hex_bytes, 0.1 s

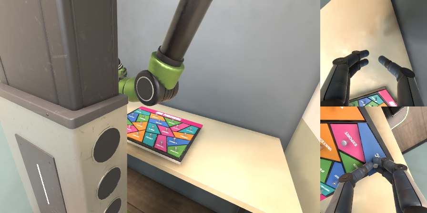R -199 402 717, -2 100 -1, -83 -2 -56, 0, tips 0 -9 145, 12 8 147, -12 8 147. L -267 370 1161, 0 100 0, 88 0 47, 21, tips 0 20 145, 12 -19 146, -12 -19 147. Base. Camera 1267, 3 40 92, 100 -8 0

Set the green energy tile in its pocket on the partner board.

8017FC831800800800FFF800800800800800800800800800800800800800800800D45800800800800800800800800800800800800
